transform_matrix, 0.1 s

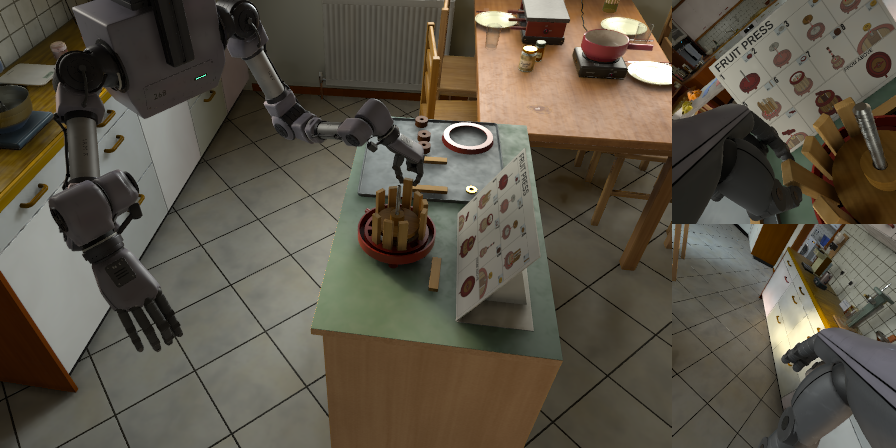R 592 -425 1182, 0 0 -100, 100 0 0, 96, tips 15 -12 123, 26 105 124, 5 106 125, -16 106 122, -40 102 103. L 519 402 967, 5 0 -100, -85 -53 -4, 12, tips 15 -27 124, 22 -63 126, 5 -44 66, -12 -42 58, -27 -39 53. Base. Camera 1247 -609 1929, -53 52 -67, 72 70 -3
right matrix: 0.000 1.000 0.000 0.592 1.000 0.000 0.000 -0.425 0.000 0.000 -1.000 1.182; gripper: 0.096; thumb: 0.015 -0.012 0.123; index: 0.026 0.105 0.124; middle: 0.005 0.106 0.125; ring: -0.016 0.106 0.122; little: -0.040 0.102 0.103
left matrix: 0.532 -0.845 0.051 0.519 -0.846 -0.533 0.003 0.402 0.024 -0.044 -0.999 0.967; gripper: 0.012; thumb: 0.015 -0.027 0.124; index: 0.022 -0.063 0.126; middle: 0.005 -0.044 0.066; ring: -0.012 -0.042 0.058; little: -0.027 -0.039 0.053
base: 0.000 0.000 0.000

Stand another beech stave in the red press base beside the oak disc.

left matrix: 0.541 -0.839 0.058 0.519 -0.841 -0.541 0.006 0.402 0.026 -0.052 -0.998 0.964; gripper: 0.000; thumb: 0.016 -0.034 0.123; index: 0.022 -0.057 0.124; middle: 0.005 -0.044 0.065; ring: -0.012 -0.041 0.058; little: -0.028 -0.039 0.052
